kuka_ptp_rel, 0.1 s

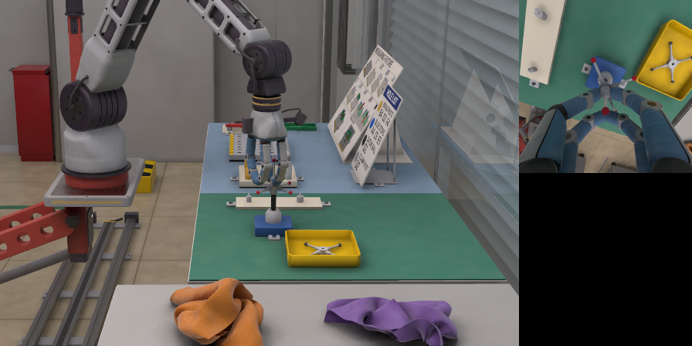R joints 42 27 98 0 54 24, 703 -377 1000, 0 -1 -100, 41 -91 1, 9, tips 18 -12 146, 18 13 146, -18 5 143, -18 -5 143. Torso joints 399. Camera 639 -2116 1534, 3 96 -29, 100 -3 1

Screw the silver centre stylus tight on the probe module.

PTP_REL {A1 -0.25, A2 -0.37, A3 0.71, A4 0.03, A5 -0.49, A6 12.08}
GRIP(0.0)
